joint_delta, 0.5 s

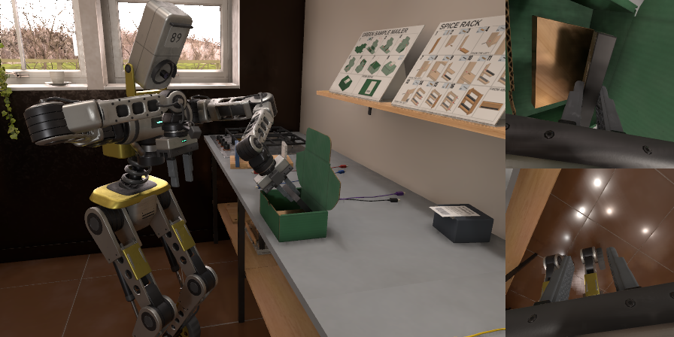R joints 111 55 -92 127 103 -93 72, 349 -185 191, 10 0 -99, 1 -100 0, 45. L joints 99 9 -111 85 64 -94 32, 546 95 102, 47 48 -74, 52 53 67, 17. Torso joints 350. Base. Camera 1026 -917 511, -51 82 -28, 85 53 1

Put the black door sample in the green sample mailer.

L491501494493498513502528 B500500500
